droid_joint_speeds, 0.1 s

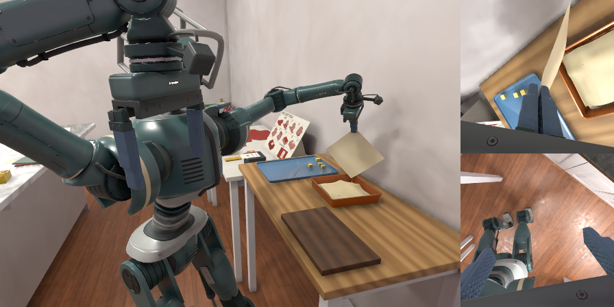R joints 6 135 28 106 -35 102 -148, 294 -294 433, 0 0 -100, 0 -100 0, 110. L joints 139 78 -128 81 -108 99 -10, 412 634 262, 4 42 -91, -10 -90 -42, 2. Torso joints 438. Base. Camera 552 -542 563, -51 79 -33, 85 52 -5

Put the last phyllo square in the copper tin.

[-0.01, 0.01, 0.00, 0.00, 0.00, 0.00, 0.00, 0.00, -0.22, 0.18, -0.04, 0.71, -0.11, -0.07, 0.64, 0.97, 0.000, 0.000, 0.000, 0.00]
